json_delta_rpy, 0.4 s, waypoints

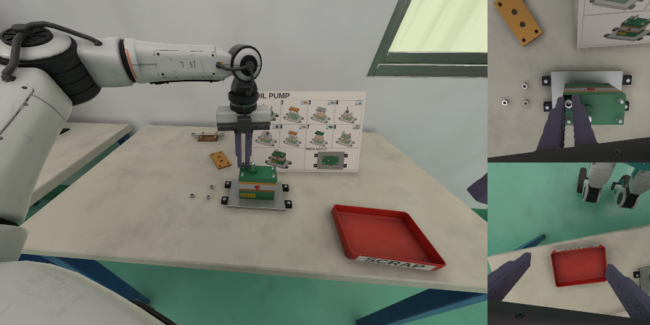R 400 -259 273, 0 1 -100, 0 100 1, 128. L 502 191 125, 0 0 -100, 46 -89 0, 12. Base. Head 24 38. Camera 149 35 429, 72 32 -62, 40 -92 0

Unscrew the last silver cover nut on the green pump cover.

{"right": {"position": {"x": 0.1, "y": 0.2, "z": 0.1}}, "left": {"rotation": {"roll": 0.0, "pitch": 0.0, "yaw": 14.7}, "grip": 0.21}, "head": {"pan": -0.1, "tilt": -0.1}}
